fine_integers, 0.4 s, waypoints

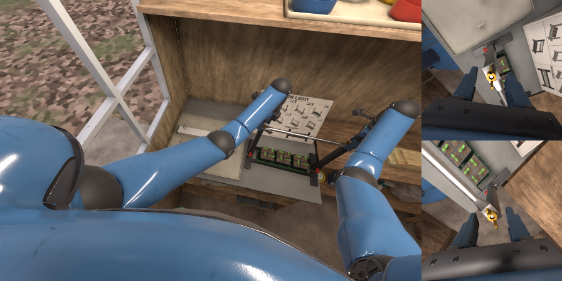R 614 -500 325, 0 0 -100, 84 -54 0, 52. L 615 -102 325, 0 0 -100, 82 -58 0, 52. Base. Camera 96 18 952, 49 14 -86, 27 -96 0
61430,-50003,32547,27555,15073,72,5182,61491,-10200,32505,-27909,-14408,2,5182,0,0,0

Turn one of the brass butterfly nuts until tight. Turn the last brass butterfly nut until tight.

61370,-49968,32543,19046,25001,72,5182,61444,-10169,32561,-19630,-24525,-3,5182,-1,3,0
